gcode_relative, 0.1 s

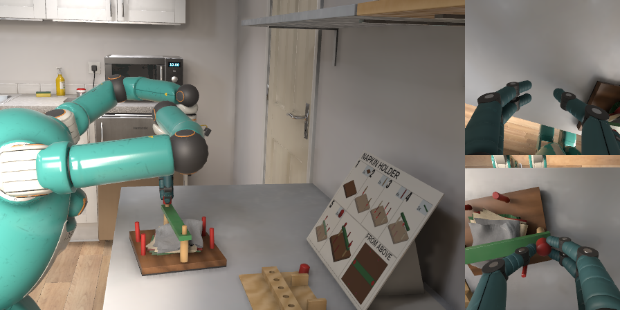R 395 73 122, 2 8 -100, 1 100 8, 14, tips 0 -17 144, 12 14 146, -12 15 146. L 471 290 144, -1 0 -100, 26 -97 0, 34, tips 0 26 146, 12 -25 147, -12 -25 146. Base. Camera 295 -1336 559, 19 96 -22, 98 -19 3

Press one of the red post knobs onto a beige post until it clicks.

T1 G91 G1 X0.0 Y0.0 Z0.0 A0.0 B0.0 C0.0 S18.5
T1 M100 (thumb) 0.0 -1.8 0.1
T1 M100 (index) 0.0 2.0 0.2
T1 M100 (middle) 0.0 2.0 0.2
T2 G91 G1 X0.0 Y0.0 Z0.0 A0.0 B0.0 C0.0 S34.1
